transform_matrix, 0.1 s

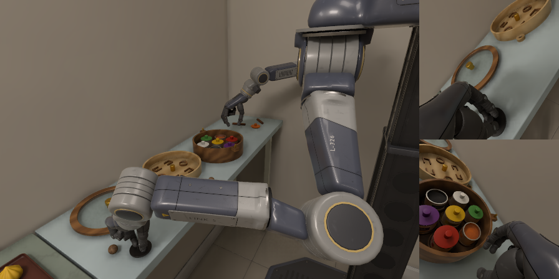R 481 -188 91, 1 1 -100, 86 51 2, 32, tips 15 23 125, 23 70 125, 6 70 125, -10 39 64, -21 39 59. L 396 481 23, 0 0 -100, -93 37 0, 5, tips 15 -35 124, 24 -53 126, 6 -57 125, -10 -40 63, -22 -39 57. Base. Camera 30 731 448, 50 -78 -39, -85 -52 -5
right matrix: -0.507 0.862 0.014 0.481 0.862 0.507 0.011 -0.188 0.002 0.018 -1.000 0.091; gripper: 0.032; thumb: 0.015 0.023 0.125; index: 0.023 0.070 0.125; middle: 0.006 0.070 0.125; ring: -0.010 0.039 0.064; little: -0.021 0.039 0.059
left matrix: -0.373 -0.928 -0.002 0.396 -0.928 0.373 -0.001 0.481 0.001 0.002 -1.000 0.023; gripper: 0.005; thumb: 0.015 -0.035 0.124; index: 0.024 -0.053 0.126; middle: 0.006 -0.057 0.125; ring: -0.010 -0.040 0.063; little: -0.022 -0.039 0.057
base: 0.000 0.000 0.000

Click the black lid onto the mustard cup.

right matrix: -0.449 0.894 0.005 0.475 0.894 0.449 0.011 -0.239 0.007 0.009 -1.000 0.086; ring: -0.010 0.040 0.066
left matrix: -0.373 -0.928 -0.002 0.397 -0.928 0.373 -0.001 0.480 0.002 0.001 -1.000 0.023; gripper: 0.000; thumb: 0.018 -0.058 0.116; index: 0.021 -0.044 0.122; middle: 0.006 -0.047 0.120; ring: -0.010 -0.040 0.061; little: -0.020 -0.039 0.056
